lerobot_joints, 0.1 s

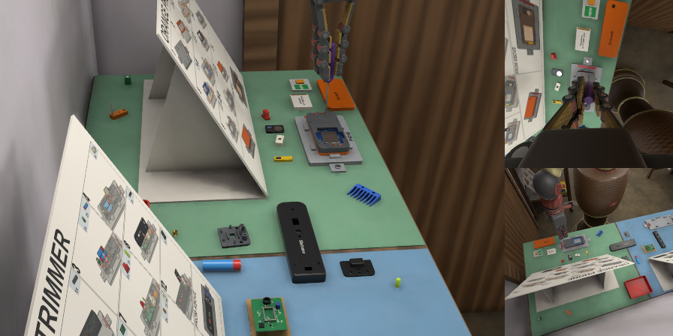R joints 55 16 33 94 0 37 37, 338 -442 920, -1 1 -100, -100 4 1, 14. Torso joints 243. Base. Camera 839 571 1418, -29 -80 -53, -94 33 2
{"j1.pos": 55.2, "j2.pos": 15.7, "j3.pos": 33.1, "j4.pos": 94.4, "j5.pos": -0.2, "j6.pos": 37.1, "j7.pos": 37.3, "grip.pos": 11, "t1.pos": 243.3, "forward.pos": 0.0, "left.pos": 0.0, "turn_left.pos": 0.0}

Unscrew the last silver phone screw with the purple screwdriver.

{"j1.pos": 55.2, "j2.pos": 15.6, "j3.pos": 33.3, "j4.pos": 94.4, "j5.pos": 0.0, "j6.pos": 36.7, "j7.pos": 68.6, "grip.pos": 4, "t1.pos": 243.3, "forward.pos": 0.0, "left.pos": 0.0, "turn_left.pos": 0.0}
